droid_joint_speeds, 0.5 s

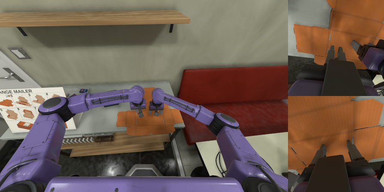R joints 62 27 103 88 -81 -107 89, 510 -85 15, 0 0 -100, 6 -100 0, 70. L joints 82 27 87 100 -76 -97 108, 485 36 84, 13 -3 -99, 7 -100 4, 14. Torso joints 809. Base. Camera 124 0 662, 65 0 -76, 0 -100 0

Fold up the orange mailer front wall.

[0.00, 0.00, 0.00, 0.00, -0.01, 0.01, 0.00, 0.26, 0.10, -0.37, -0.55, 0.72, -0.42, -0.52, 1.39, 0.85, 0.003, 0.000, 0.000, 0.000]
